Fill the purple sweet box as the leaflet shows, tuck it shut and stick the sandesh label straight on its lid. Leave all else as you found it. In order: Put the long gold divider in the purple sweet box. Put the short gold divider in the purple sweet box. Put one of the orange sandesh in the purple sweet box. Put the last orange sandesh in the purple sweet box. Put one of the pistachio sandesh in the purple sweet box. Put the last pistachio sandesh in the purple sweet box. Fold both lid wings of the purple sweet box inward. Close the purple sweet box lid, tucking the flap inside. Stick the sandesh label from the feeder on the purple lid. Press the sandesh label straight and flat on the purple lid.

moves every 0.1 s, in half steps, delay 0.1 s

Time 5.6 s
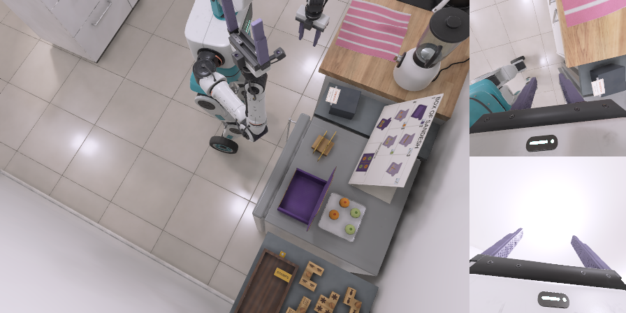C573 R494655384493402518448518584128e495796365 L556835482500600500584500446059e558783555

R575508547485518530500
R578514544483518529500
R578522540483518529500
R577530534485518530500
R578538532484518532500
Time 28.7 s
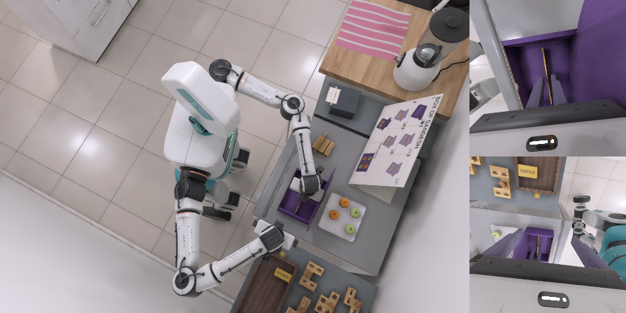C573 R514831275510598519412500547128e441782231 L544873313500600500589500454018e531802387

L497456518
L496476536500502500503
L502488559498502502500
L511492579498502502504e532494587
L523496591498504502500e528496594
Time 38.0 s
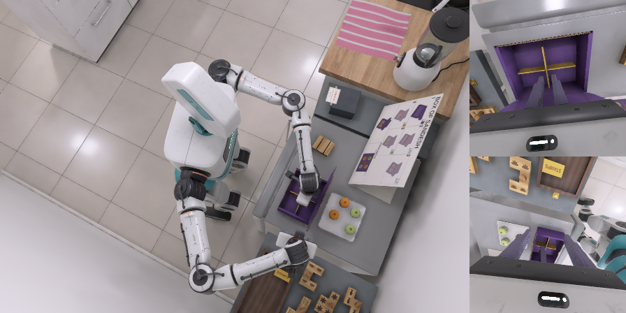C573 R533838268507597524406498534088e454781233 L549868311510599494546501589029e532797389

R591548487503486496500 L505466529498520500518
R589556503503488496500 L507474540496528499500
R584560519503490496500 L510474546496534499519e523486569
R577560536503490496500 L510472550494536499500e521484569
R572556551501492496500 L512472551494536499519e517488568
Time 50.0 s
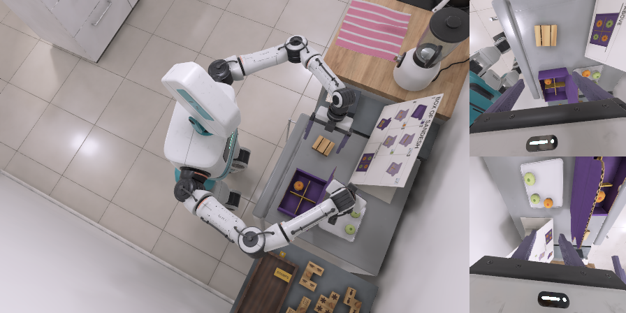C573 R584828309531590529422507562059e494776261 L562836360484594470589501454128e538792444

R515584494499464496500e521552508
R513586496499464494500e521556508
R511588498499464494500e518554511
R508586499499466496500
R508578499499470496500
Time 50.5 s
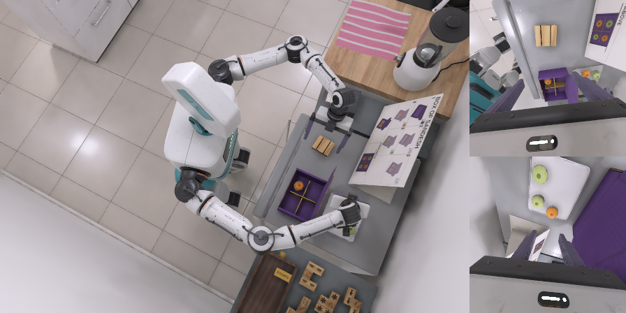C573 R588851308523590537406511531059e500790263 L562836360484594470589501454128e538792444

R506560499497478495500
R502540498498484498500
R500518498
R500506498
hold
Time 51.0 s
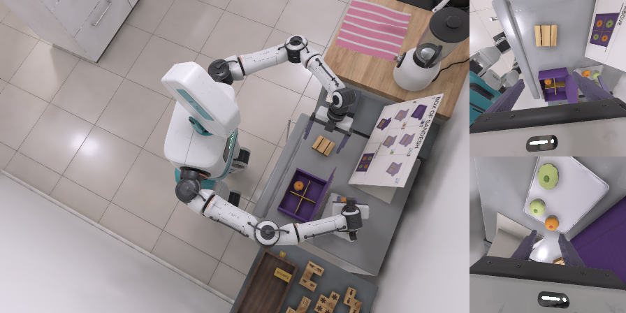C573 R589866308517590541402513513059e503799268 L562836360484594470589501454128e538792444

hold
R500514498
R501532496498500500500
R500546498
R500552498
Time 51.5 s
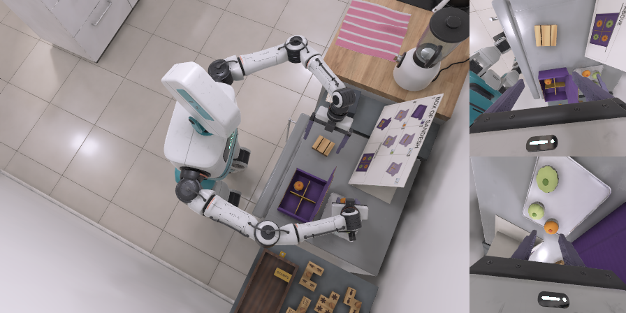C573 R589870307518590540402514513059e503801269 L562836360484594470589501454128e538792444

R500546500
R500534500e498510502
R500518500e496502499
hold
hold
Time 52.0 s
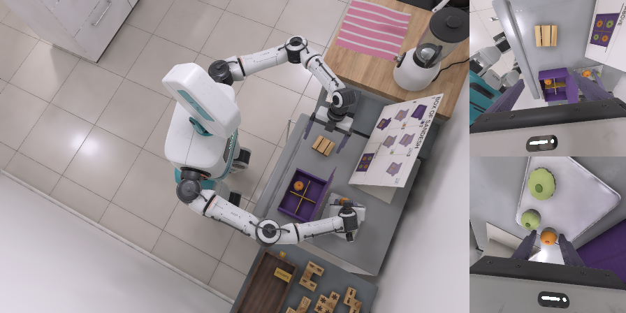C573 R589879307518590540402514513059e504806270 L562836360484594470589501454128e538793444

R500502498500500500480
hold
hold
hold
hold
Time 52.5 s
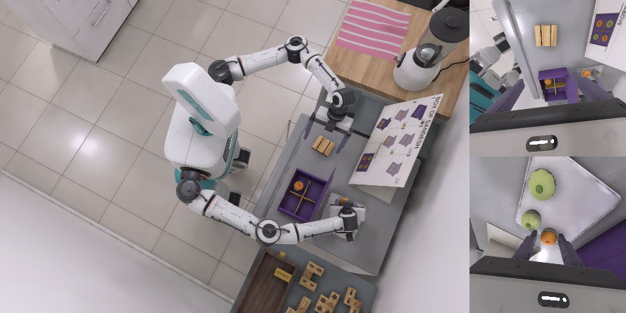C573 R589880307518590540402514513045e504806270 L562836360484594470589501454128e538792444

hold
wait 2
R500482500
R498462500500502500500
R495450491500504500500
R493450483500506500500
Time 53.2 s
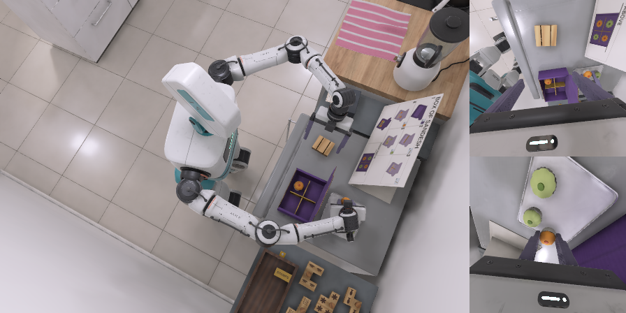C573 R589876307518590540402514513041e503804269 L562836360484594470589501454128e538792444

R484460461502514500500
R474472439502522500500e458476438
R465480419504530501500e443478429
R458484412504534503500e433482430
R453488411504536503500e426486432
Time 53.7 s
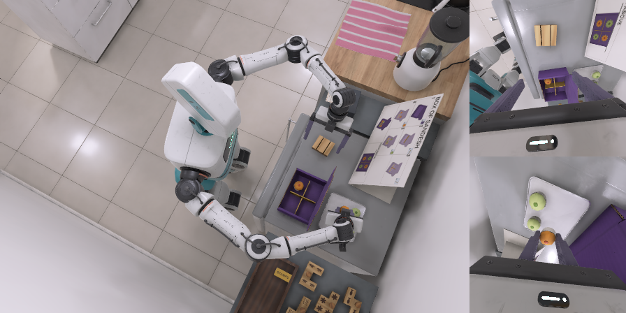C573 R584866294525589537406514530041e494797255 L562836360484594470589501454128e538792444

R448488414504536503500e421488438
R446488416504536503500e418488445
R443488419504534503500e419488453
R436490424504534503500e418488459
R433490428502536502500
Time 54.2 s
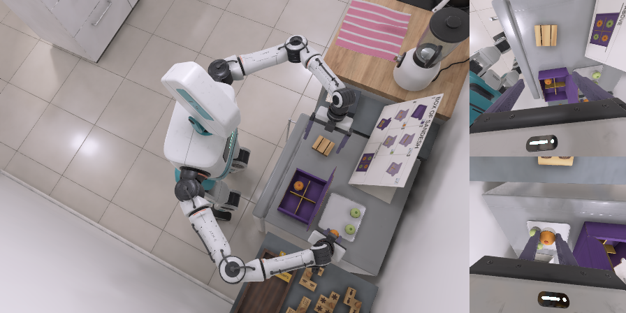C573 R570862270535589529422511561041e472794238 L562836360484594470589501454128e538792444

R428492433502536502500
R423492438504536503500
R418494443504536503500
R413496452504534503500
R410496468504534503500
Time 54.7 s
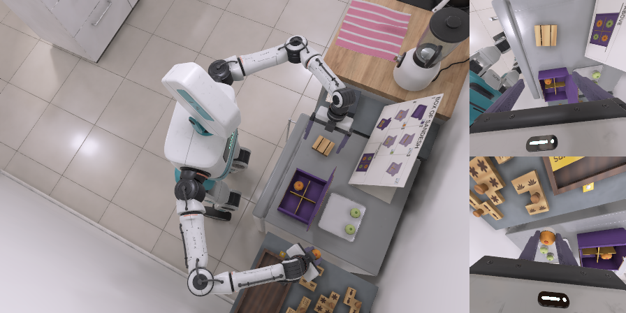C573 R549860251543589518448508585041e446794230 L562836360484594470589501454128e538792444

R414496483502532502500
R428496506502528502500
R449496528504526503500
R471498552504530503500
R490502571504532503500
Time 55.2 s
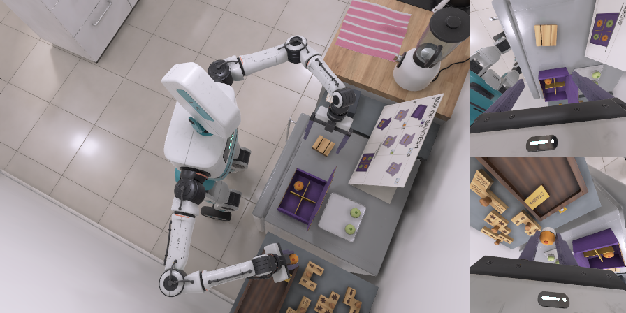C573 R528859249546589507475506597041e424798230 L562836360484594470589501454128e538792444

R510502583502534502500
R525502588504536503500e590474493
R535502591506536503500e617466502
R541502590504536501500e633466515
R546502587504536501500
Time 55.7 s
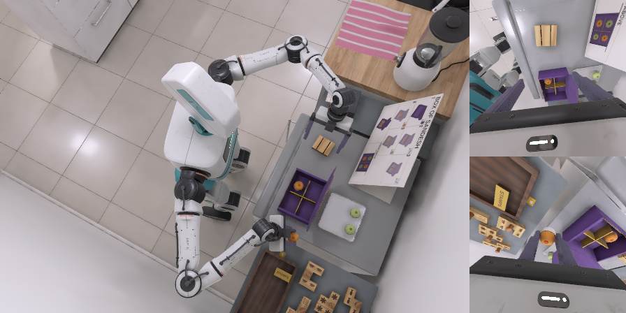C573 R532859272544590494507503600041e443793229 L562836360484594470589501454128e538792444

R548502585504536501500
R547504581504534501500
R544502573504532501500
R535500555504524501500e576486552
R522500536502514500500e546488536
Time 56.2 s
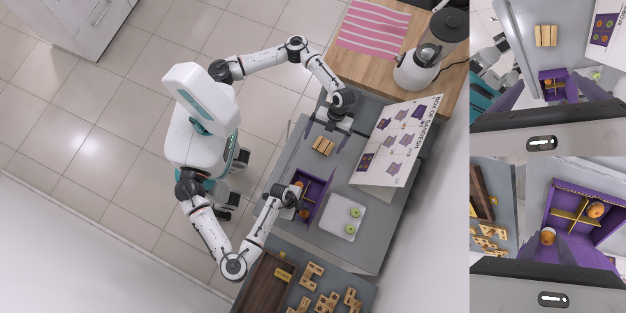C573 R544860294539590482540501592041e479788243 L562836360484594470589501454128e538792444

R509500518502506500500e523496520
R503500505502502498500e505502505
Re500504500
R500500500
R500502500
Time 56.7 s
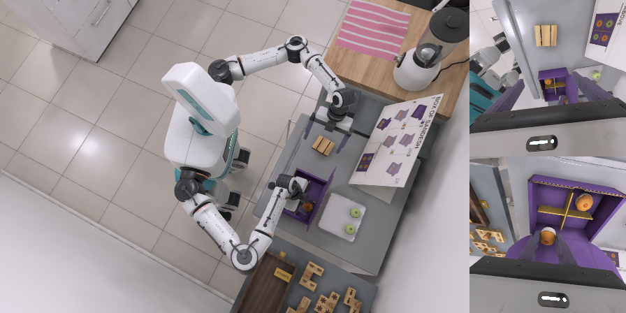C573 R547860299538591480546500589041e485787248 L562836360484594470589501454128e538792444

R500512500
R500528500
R500548500
R500560500
R498560500
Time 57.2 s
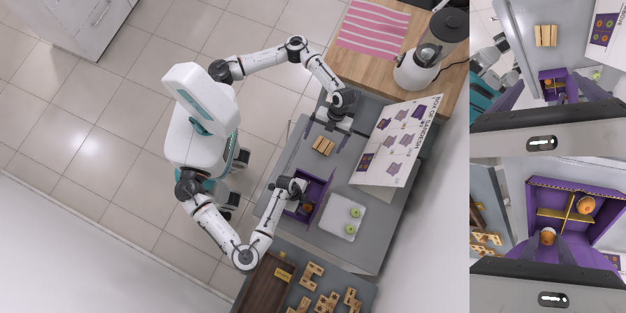C573 R547865299538590481546500589041e486790248 L562836360484594470589501454128e538792444

R500550500500500500500
R500536500
R500524500500500500510
R500512500
hold
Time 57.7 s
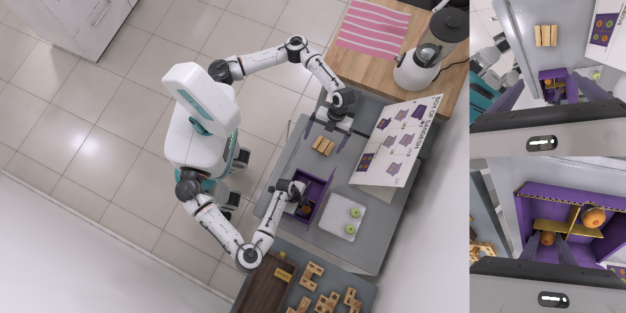C573 R547879299538591480546500589041e488797249 L562836360484594470589501454128e538792444

hold
hold
hold
hold
hold
R500482500e500482500
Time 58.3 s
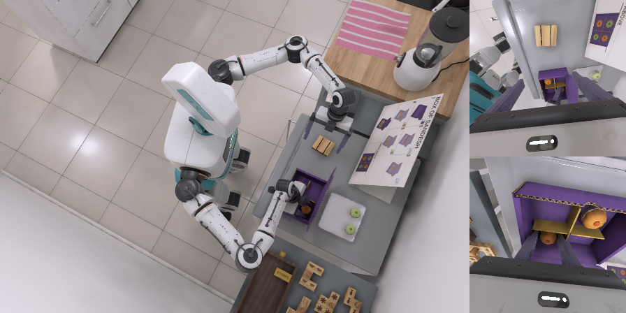C573 R547879299538591480546500589051e488797249 L562836360484594470589501454128e538792444

R500462500
R500444500
R498436498
R494446487500498500500
R488464476500492502500
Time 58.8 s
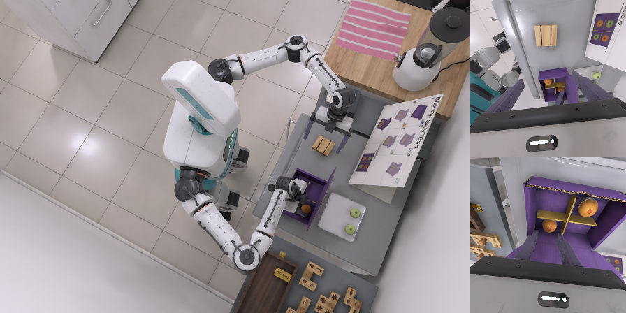C573 R547866299538590481546500589051e486791248 L562836360484594470589501454128e538791444

R480478452500486502500
R471488430500482502503
R466492417499478504500
R465492411499476504504
R468492405499478504500
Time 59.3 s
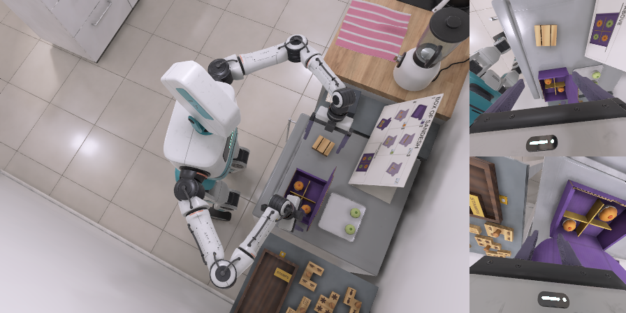C573 R540861281538591487531501595052e468790236 L562836360484594470589501454128e538791444

R470494403499478504500
R476496403499478504500
R486498402499478504505
R501500413499480504500
R518502430499484504500
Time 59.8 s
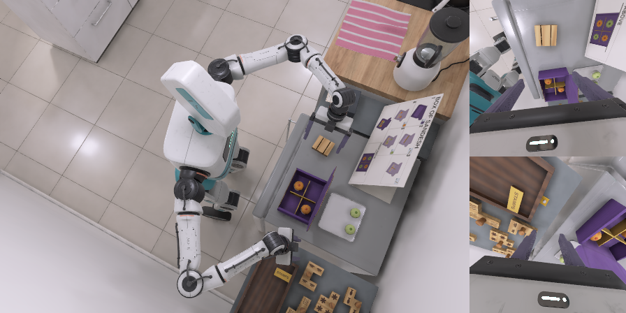C573 R534860255537593495510501599060e441793229 L562836360484594470589501454128e538791444

R538504456500484502500
R554508479498484502500
R572508506498484502500e573488511
R587506527500482502500e590486518
R592502542500482502500e601486528
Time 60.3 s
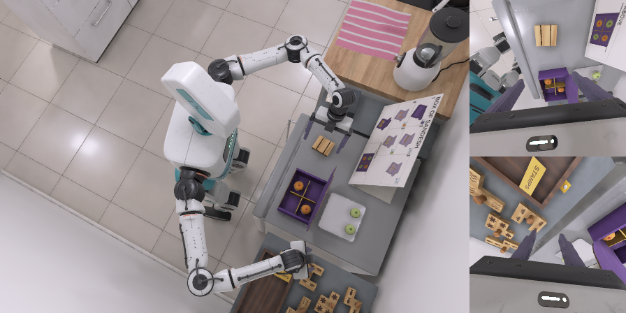C573 R549862249535594501494501600060e449793230 L562836360484594470589500454128e538792444

R590504552500482502500
R586506555498482502500
R585508557500482502500
R583508559500482502500
R583508561500482500500
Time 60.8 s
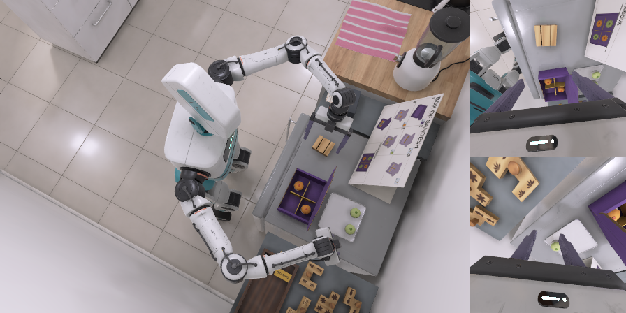C573 R573863263531595507476500597060e476791241 L562836360484594470589501454128e538792444

R579510558500484500500
R572510553500486502500
R554508540500488500500
R534506526498492498500
R516502511
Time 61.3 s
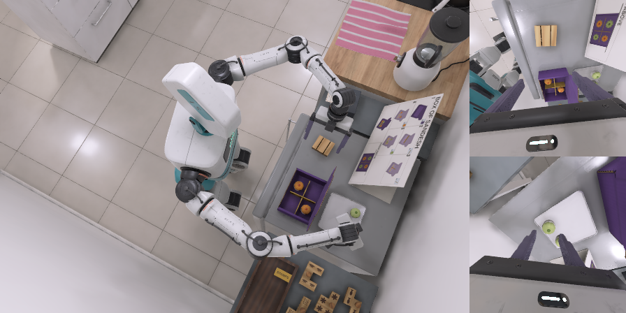C573 R591866278528595512462500593060e497795259 L562836360484594470589501454128e538792444

R506500503
R500500500500500500500
hold
hold
R500516498e504498503
R501534496e504508503
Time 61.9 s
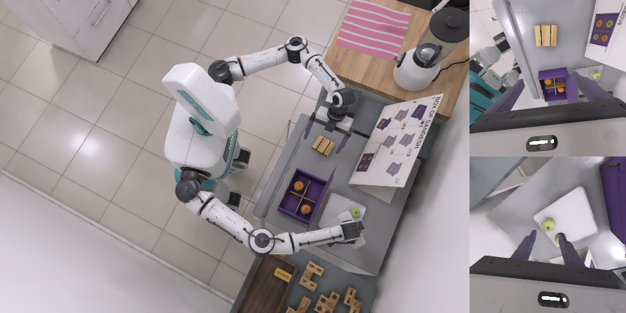C573 R592866279529595512462500592060e499796261 L562836360484594470589501454128e538792444

R502546498
R500552500
R500546500
R500534500
R500518500
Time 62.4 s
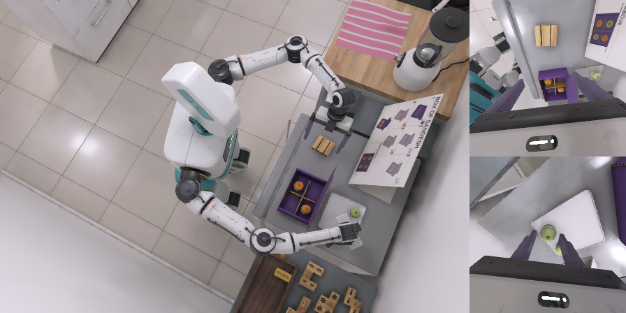C573 R593877278528595512462500592060e500801262 L562836360484594470589501454128e538792444

hold
hold
R500500500500500500479
hold
hold
hold
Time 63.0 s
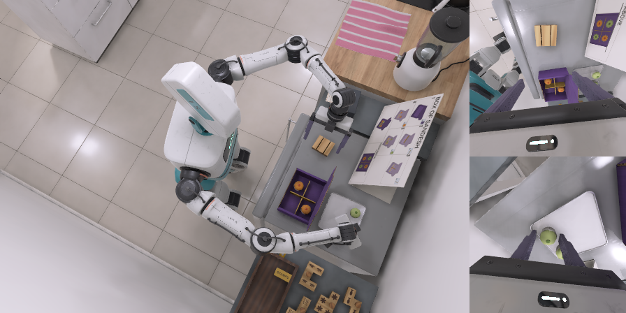C573 R593880278529595512462500592057e500802263 L562836360484594470589501454128e538792444

hold
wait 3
R500482500
R500462500
R496448497
R491446492500502500500
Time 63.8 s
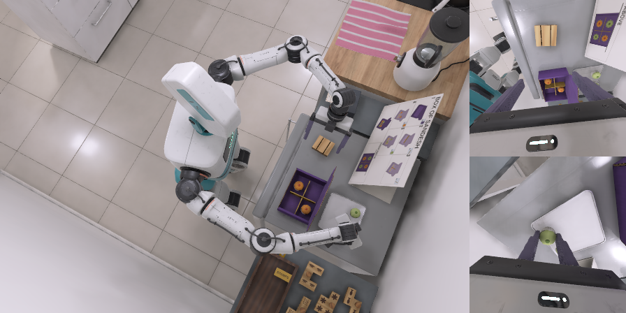C573 R593876278529595512462500592042e499800262 L562836360484594470589501454128e538792444

R479458482500506500500
R464476475500510500500e466474460
R443484464502512500500
R426484457502512500500
R415484453502508502500
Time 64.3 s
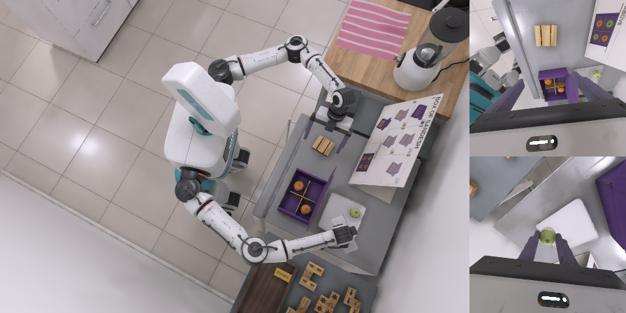C573 R585866272530595509468501595042e491794252 L562836360484594470589501454128e538792444

R411486454500506502500
R408488456500506502500
R406490459502506502500e412490456
R405488463502508502500
R404488469500508502500
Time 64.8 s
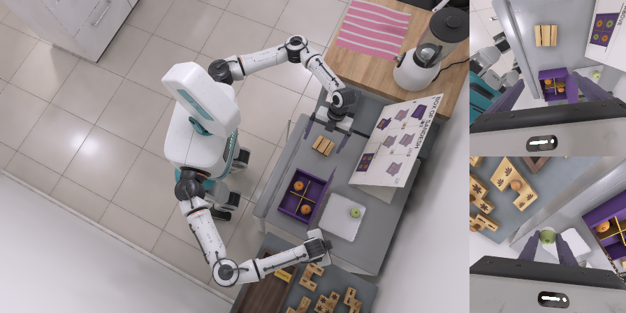C573 R560862260531595507475500597042e467791236 L562836360484594470589501454128e538792444

R404486479500512502500
R406486490502516502500
R424488507500518502500
R445490527500520502500
R469492549500524502500
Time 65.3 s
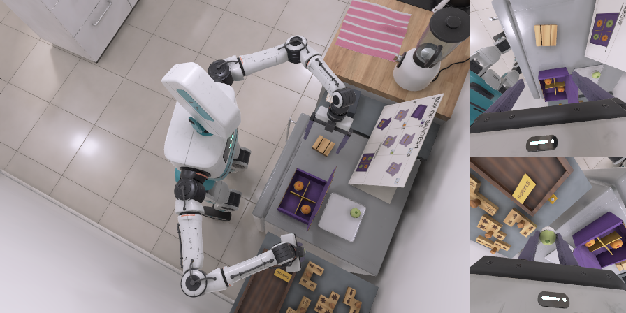C573 R535859256531595503488500599042e443793229 L562836360484594470589501454128e538792444

R488494567502528502500
R508498583500528500500e561478509
R525502592500528500500e588470517
R535504593502526500500e604470530
R541504592502524500500
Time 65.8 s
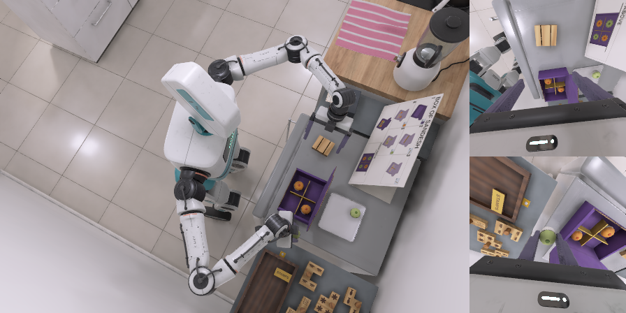C573 R533857272531595496511501599042e454789232 L562836360484594470589501454128e538792444

R545504591502522500500
R547506589502520498500
R550506588500518498500
R550508586500518498500e589490572
R549508581500516498500
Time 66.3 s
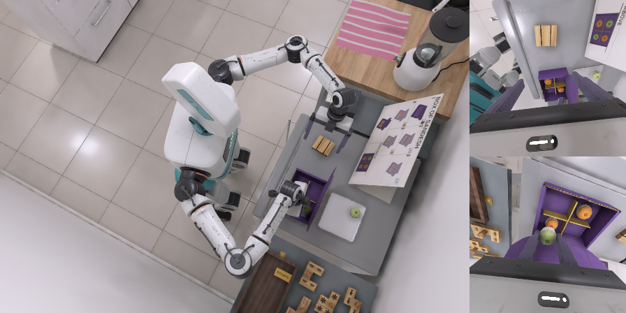C573 R546859300529595489534501594042e483785247 L562836360484594470589501454128e538792444

R546506573502514498500
R535504555502510500500
R522502536500506500500
R511502518500504498500
hold
